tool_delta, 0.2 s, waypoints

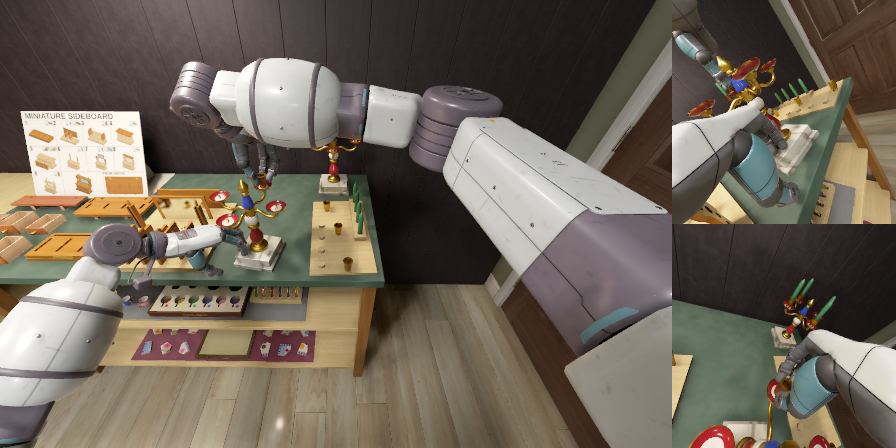R -206 334 608, -2 100 0, 54 1 84, 13, tips 21 42 153, 34 75 154, 8 75 153. L -295 518 473, 26 93 26, -69 36 -63, 61, tips 22 -17 153, 30 -99 155, 6 -99 154. Base. Head -24 40. Camera 560, 0 64 77, 100 0 0

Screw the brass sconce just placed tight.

R502501502499498535487t504521493i498489496m500492497 L501507515495502499485t500501500i500500500m501510500 B500500500
